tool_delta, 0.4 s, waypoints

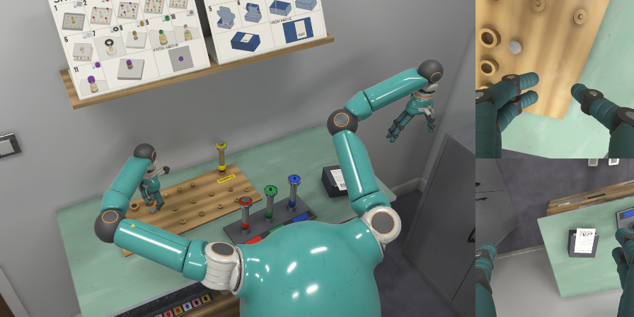R 568 970 1203, 0 100 0, -97 0 -26, 126, tips 0 -75 146, 12 74 147, -12 74 147. L -312 1231 1135, 0 100 0, 65 0 -76, 35, tips 0 27 145, 12 -25 146, -12 -26 147. Base. Camera 1376, -1 67 74, 100 1 0

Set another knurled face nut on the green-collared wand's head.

R500500500 L403404563500500443499t500499500i500500500m500500500 B500500500
